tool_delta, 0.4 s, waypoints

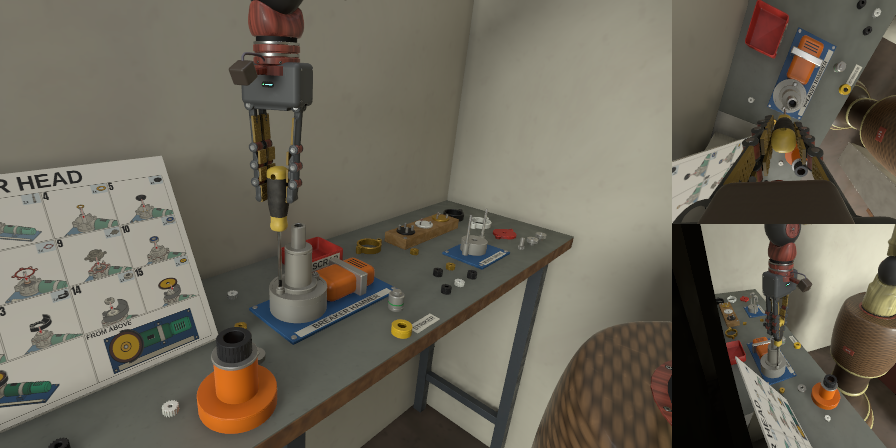R -82 180 617, 0 100 -1, 93 0 -37, 31. Camera 411, 1 36 93, 100 -3 0

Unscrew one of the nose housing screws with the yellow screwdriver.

R497499507500501389491
